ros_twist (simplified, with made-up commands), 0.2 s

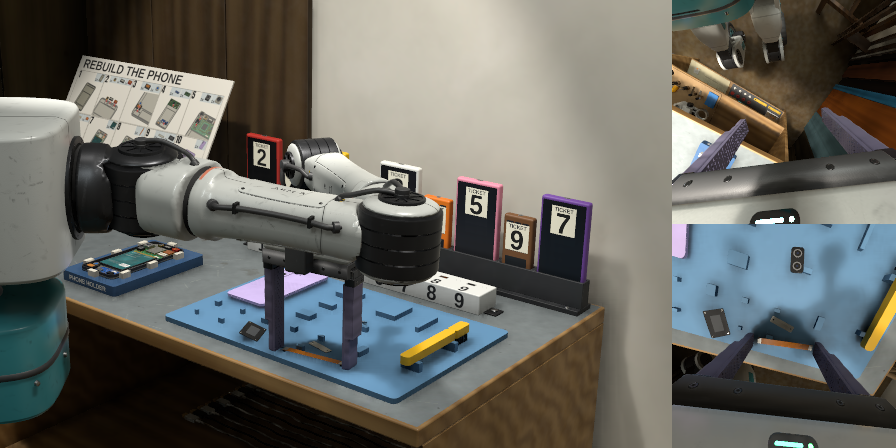R 203 -435 20, 0 0 -100, -52 -85 0, 103. L 337 159 181, 0 0 -100, 0 100 0, 128. Camera -1168 -424 639, 95 -3 -31, -3 -100 1

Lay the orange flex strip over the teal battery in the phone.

right_twist: {linear: {x: 0.000, y: 0.000, z: 0.000}, angular: {x: 0.00, y: 0.00, z: 0.00}}
right_gripper: {position: 0.100}
left_twist: {linear: {x: 0.000, y: 0.000, z: 0.000}, angular: {x: 0.00, y: 0.00, z: 0.00}}
left_gripper: {position: 0.128}
